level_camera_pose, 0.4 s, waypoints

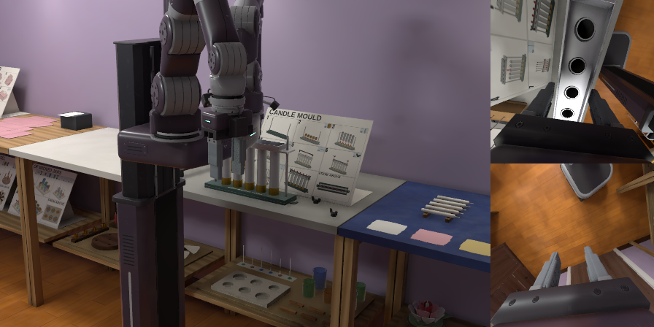R -33 334 1176, 0 100 1, 76 0 65, 47. L 22 463 1995, 0 100 -1, -57 -1 -82, 66. Base. Camera 649, 0 26 97, 100 -1 0
R492583544500600501576500565047 L505616749500600499443499418066 B500500500

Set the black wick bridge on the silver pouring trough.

L507605750500600500434500425066
